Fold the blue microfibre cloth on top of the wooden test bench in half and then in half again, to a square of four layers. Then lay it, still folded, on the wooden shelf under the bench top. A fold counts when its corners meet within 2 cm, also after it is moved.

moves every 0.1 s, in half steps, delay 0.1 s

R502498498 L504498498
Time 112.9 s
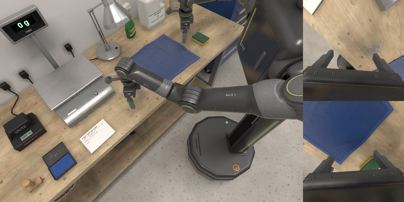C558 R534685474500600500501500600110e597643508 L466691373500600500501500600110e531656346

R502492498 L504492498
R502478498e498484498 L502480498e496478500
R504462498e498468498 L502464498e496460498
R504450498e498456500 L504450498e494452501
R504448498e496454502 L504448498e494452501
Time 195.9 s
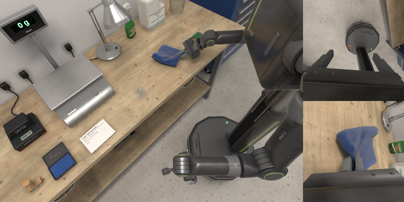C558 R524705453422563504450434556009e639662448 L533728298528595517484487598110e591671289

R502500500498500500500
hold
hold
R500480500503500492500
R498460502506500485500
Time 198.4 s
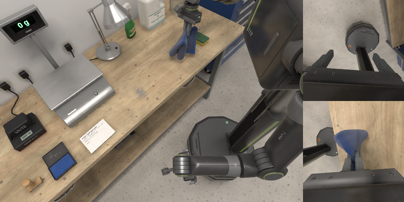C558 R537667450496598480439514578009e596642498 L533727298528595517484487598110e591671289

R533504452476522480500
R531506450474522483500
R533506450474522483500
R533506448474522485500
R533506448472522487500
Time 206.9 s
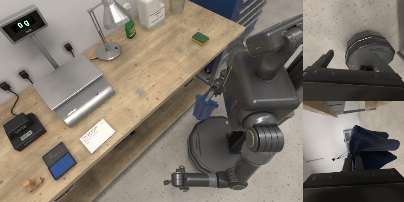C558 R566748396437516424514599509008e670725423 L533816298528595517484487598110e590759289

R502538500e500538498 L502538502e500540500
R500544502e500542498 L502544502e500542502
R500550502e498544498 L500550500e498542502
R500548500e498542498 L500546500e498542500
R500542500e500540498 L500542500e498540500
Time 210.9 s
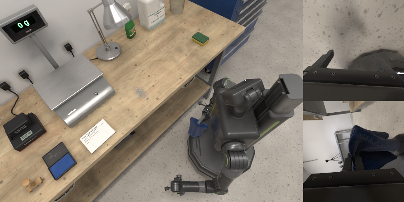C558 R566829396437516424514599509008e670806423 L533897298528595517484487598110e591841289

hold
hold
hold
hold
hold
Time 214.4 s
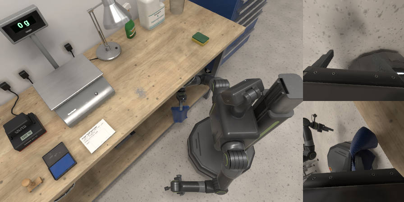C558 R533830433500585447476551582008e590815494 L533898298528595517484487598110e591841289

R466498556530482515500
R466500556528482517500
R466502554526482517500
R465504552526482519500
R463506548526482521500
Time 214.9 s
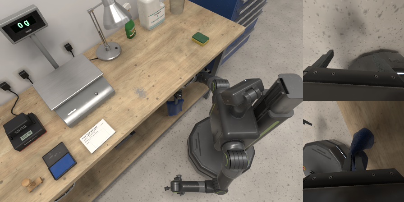C558 R524830446495594467458527586008e583811497 L533898298528595517484487598110e591841289

R463506546526480519500
R461504546526480519500
R459502545526480519500
R455500545526480517500
R451498546526480517500
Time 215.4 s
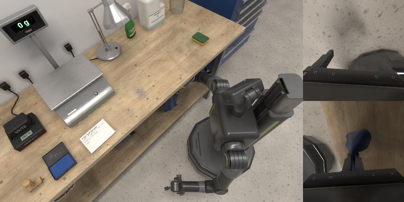C558 R511832461481598490438496578008e580812496 L533898298528595517484487598110e591841289

R447496546528480515500
R440494545528478515500
R436496543528478515500
R432500544528478515500
R426504542526478515500
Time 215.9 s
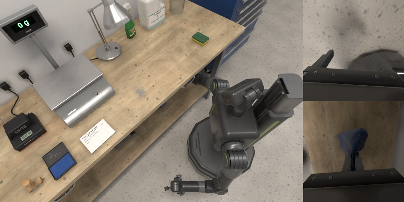C558 R494832473468594509426469560008e572815491 L533898298528595517484487598110e591841289

R424508538526478515500
R425510536526478515500
R433512533526480513500
R458508521517486508500
hold
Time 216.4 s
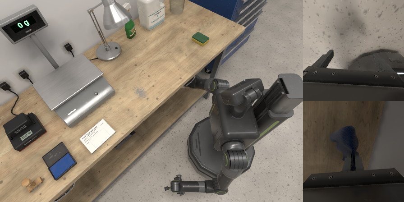C558 R477835482456587521422452539008e565818484 L533898298528595517484487598110e591841289

hold
R502498498500500502500
hold
hold
R500496500
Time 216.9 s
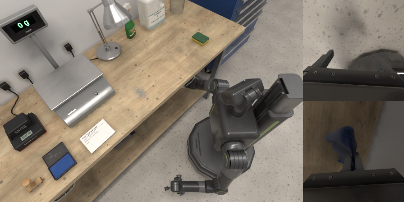C558 R477835483455587521422450538008e566818484 L533898298528595517484487598110e591841289

hold
hold
hold
hold
hold
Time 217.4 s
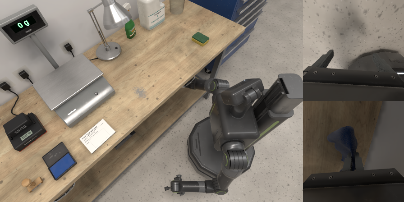C558 R476835483455587521422450538008e566818484 L533898298528595517484487598110e591841289

hold
hold
hold
hold
hold
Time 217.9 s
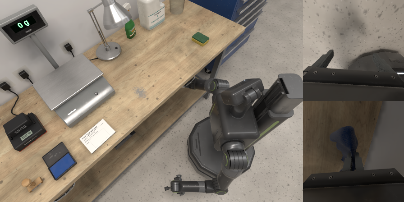C558 R476835483455587521422450538008e566818484 L533898298528595517484487598110e591841289

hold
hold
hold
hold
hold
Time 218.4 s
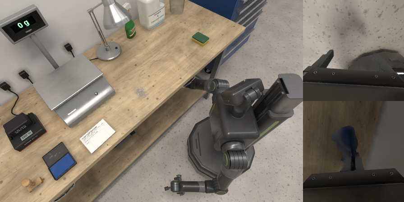C558 R476835483455587521422450538008e566818484 L533898298528595517484487598110e591841289

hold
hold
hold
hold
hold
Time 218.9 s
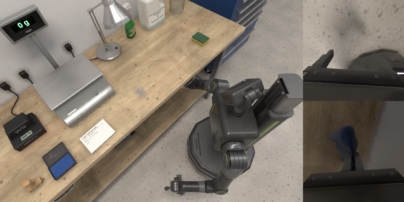C558 R476835483455587521422450538008e566818484 L533898298528595517484487598110e591841289

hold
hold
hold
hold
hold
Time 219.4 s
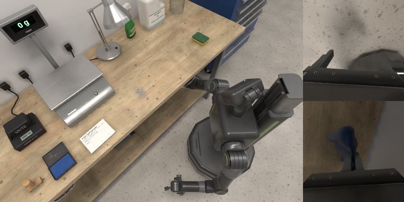C558 R476835483455587521422450538008e566818484 L533898298528595517484487598110e591841289

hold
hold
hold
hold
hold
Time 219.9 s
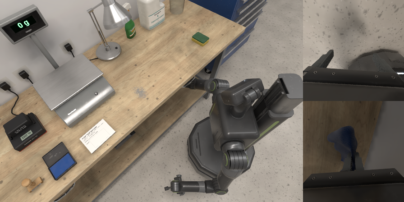C558 R476835483455587521422450538008e566818484 L533898298528595517484487598110e591841289

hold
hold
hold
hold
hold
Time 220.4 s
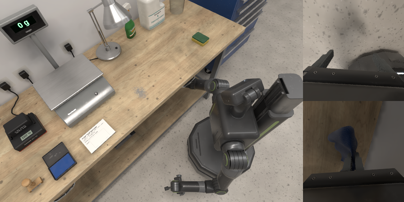C558 R476835483455587521422450538008e566818484 L533898298528595517484487598110e591841289

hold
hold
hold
R510522495502498504500
R521546488
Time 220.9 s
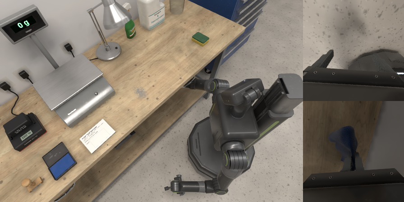C558 R477837482454586522422450537008e567820483 L533898298528595517484487598110e591840289

R529550485505498506500
R530544483505498508500
R540534480503500508500
R548524479505500510500
R550518477505500510500
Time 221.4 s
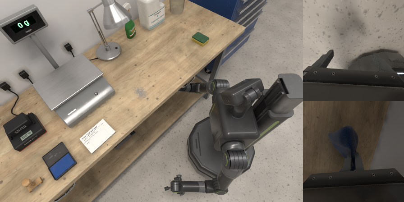C558 R487848477449583524425444535008e582829477 L533898298528595517484487598110e591840289

R552516476505500510500
R552518476505500510500
R548522477503500510500
R546528479503498508500
R546530479505498508500
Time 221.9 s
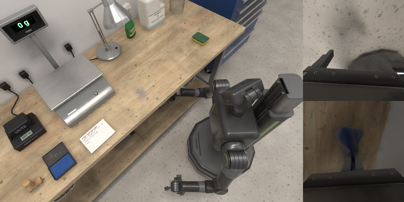C558 R501855471443578527430437533008e600835468 L533898298528595517484487598110e591840289

R546532479505500510500
R546530479505500510500
R546530479505500508500
R546530477503500508500
R548528477503500508500
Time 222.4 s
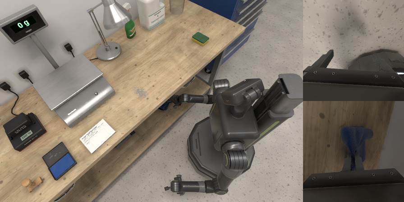C558 R513863465437572530435431531008e619838452 L533898298528595517484487598110e591841289

R548528479503500506500
R548528479503500506500
R546526479
R529516487
R508504495500500502500
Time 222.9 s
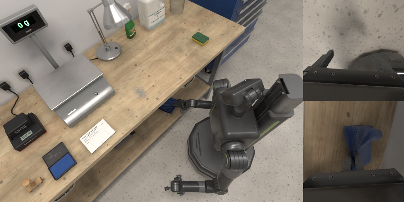C558 R525870459435569531437428530008e633836438 L533898298528595517484487598110e591841289

R500500500
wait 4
R498498500
hold
hold
hold
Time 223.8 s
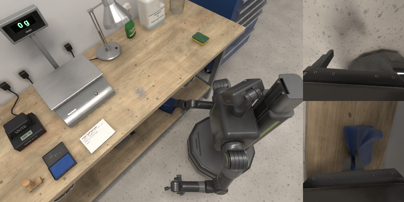C558 R524870459435569531437428530008e633836438 L533898298528595517484487598110e591841289

R500498502487500507500
R500498502473500515500
R502498500468500518500
R500498500466500518500
R500498500465500516500
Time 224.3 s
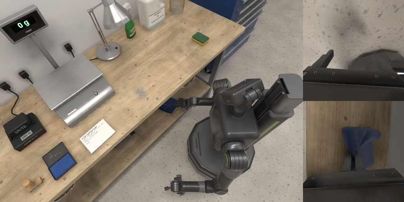C558 R524870459426566513447430548008e637831450 L533898298528595517484487598110e591841289

R500498500469500515500
R500498500481500510500
R502500500492500503500
hold
hold
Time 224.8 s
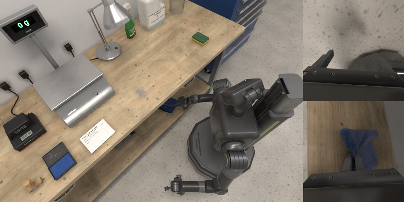C558 R524870459422563505450434556008e639828457 L533898298528595517484487598110e591841289

R500478500493506489500
R502460500485510477500
R498452496483510472500
R493454493481510470500
R491454493481510470500
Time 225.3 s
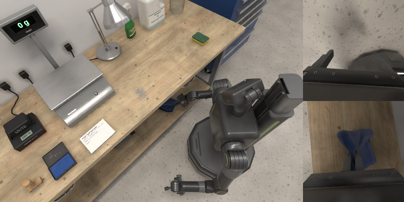C558 R524861459436577502443452567008e630827469 L533898298528595517484487598110e591841289

R491454493483510472500
R489454491483510470500
R489454491483508470500
R491454491483508470500
R491452491483510470500
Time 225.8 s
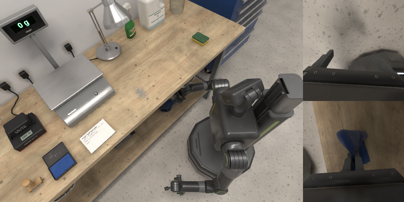C558 R521848456460591493440479577008e607822486 L533898298528595517484487598110e591841289

R491452491483510470500
R491452491483510470500
R489452489483510470500
R493452487481510472500
R511456473479514476500
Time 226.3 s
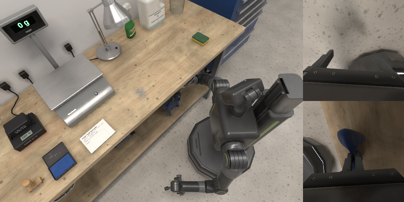C558 R518834453487597479448511584008e585814495 L533898298528595517484487598110e591841289

R532462458476516479500
R539474452474518481500
R537486450474520481500
R536494446474518481500
R536496442472518483500
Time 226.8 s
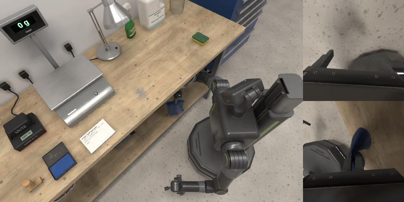C558 R528830439498591458467539586008e584812496 L533898298528595517484487598110e591841289

R536498442470518487500
R536500442470518487500
R532500444471520489500
R528498445471520491500
R525498451471522491500
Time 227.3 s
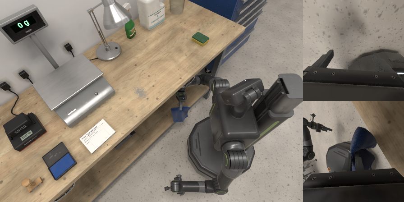C558 R537830424497576435487564576008e595818492 L533898298528595517484487598110e591841289

R520498458471522491500
R514498462471522495500
R514502466471524495500
R519506468471522495500
R523510467470522497500
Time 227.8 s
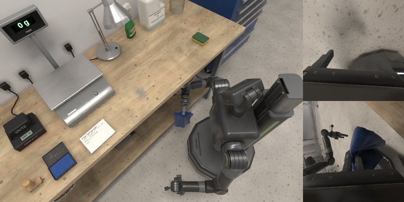C558 R541831414485557419505582557008e611821486 L533898298528595517484487598110e591841289

R532510464470522497500
R544510461470520499500
R550508458470520501500
R554504458470520501500
R554496462472522503500
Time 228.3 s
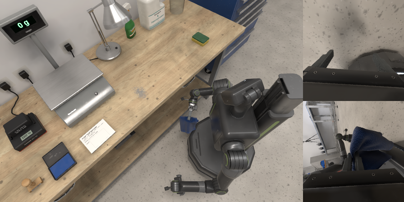C558 R552833404470535411513594532008e640824465 L533898298528595517484487598110e591841289

R550492464474526505500
R545488471478528504500
R540486476482530504500
R538486478483532506500
R536486482485530506500
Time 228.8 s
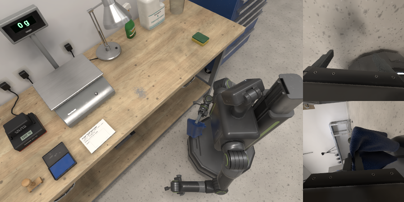C558 R564830396444516419514599510008e666811430 L533898298528595517484487598110e590841289

R523490489490518503500
hold
hold
hold
hold
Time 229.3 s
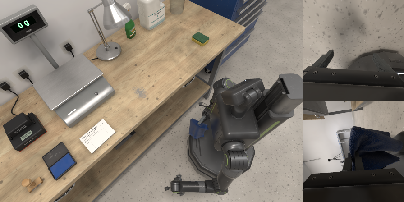C558 R567829395438513423513599505008e670806420 L533898298528595517484487598110e590841289

L500498500
R500494500 L500492500
R500484500e500486500 L500484500e500486500
R500476500e500474500 L500476500e500474500
R502468500e500466500 L500468500e500466500
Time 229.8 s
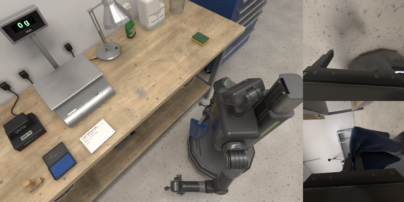C558 R567825395438513423513599505008e670803420 L533894298528595517484487598110e590838289

R500462500e500462502 L500462500e500462500
R500454502e500458502 L500454500e500458498
R500448502e502456502 L500446500e500458498
R502450500e502456500 L502450500e500458498
R500456500e500458500 L502458500e500458500
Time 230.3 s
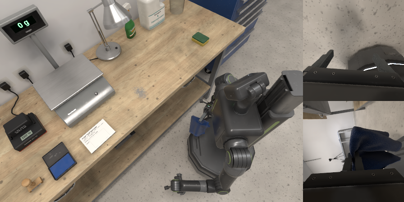C558 R567813395438513423514599505008e671792420 L533882298528595517484487598110e591826289

R500456500e500458500 L500458500e500458500
R500456500e500458500 L500456500e498458500
R502458500e500458500 L500456500e500458500
R500460500e500460500 L500460500e500460500
R500458502e500460500 L500458500e500460500
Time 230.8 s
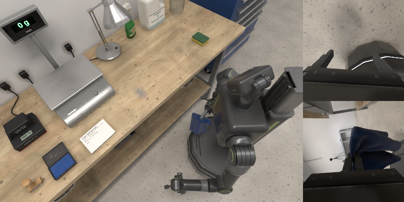C558 R567801395438513423514599505008e670780420 L533870298528595517484487598110e591815289

R500460502e500460500 L500460500e500460500
R502462500e500460500 L502460500e500460500
R500458500e500460500 L502458502e500460500
R500458500e500460500 L500458502e500460500
R500462500e500460500 L500462500e498460500
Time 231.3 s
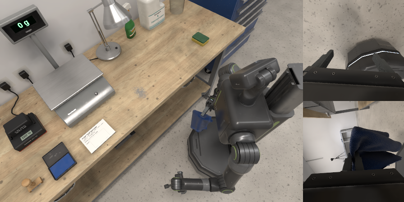C558 R567789395438513423514599505008e670769420 L533858298528595517484487598110e591804289

R502460500e500460500 L500460500e498460500
R502460502e500460500 L500460500e500460500
R500458502e500460502 L500458500e500460500
R500458500e500460500 L500458500e500460500
R500460500e500460498 L500460500e500460500
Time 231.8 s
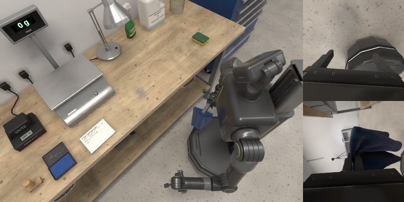C558 R567779395438513423513599505008e670758420 L533848298528595517484487598110e591793289

R502458500e500460500 L502458500e500460500
R502458500e500460500 L502458502e500460500
R500460502e500460500 L500460502e500460500
R500460502e500460500 L500460500e498460500
R500460500e500460500 L500460500e498460500
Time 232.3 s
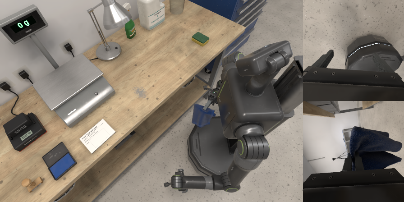C558 R567767395438513423514599505008e670747420 L533836298528595517484487598110e591782289

R502460500e500460500 L502460500e500460500
R502460500e500460500 L500460502e500460500
R500466502e498462500 L500464500e498460502
R500474502e498466498 L500472500e498462502
R500482500e498476498 L502482500e498474502
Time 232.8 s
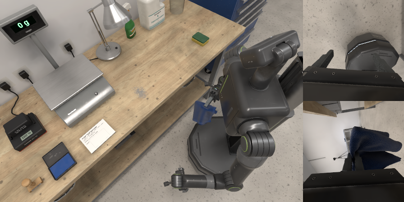C558 R567758395438513423513599505008e670736420 L533827298528595517484487598110e590771289

R500490500 L500490502
L500496502
hold
hold
hold
